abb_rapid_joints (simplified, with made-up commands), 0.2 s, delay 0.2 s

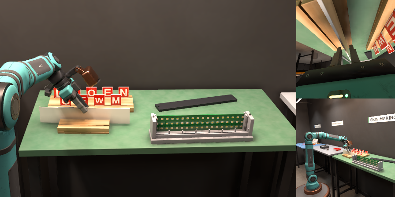R joints 21 -2 107 -38 76 97, 548 -328 77, -19 -57 -80, 95 -31 0, 24. Base. Camera -909 -57 826, 85 -31 -43, -33 -94 3
MoveAbsJ [20.7,-2.3,107.3,-38.3,76.3,96.9], v10, fine, tool0;
g_MoveTo 24.4;
Set_base [0.0,0.0,0.0];

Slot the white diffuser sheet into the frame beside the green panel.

MoveAbsJ [20.7,-2.2,107.7,-38.4,75.8,97.2], v10, fine, tool0;
Set_base [0.0,0.1,0.0];
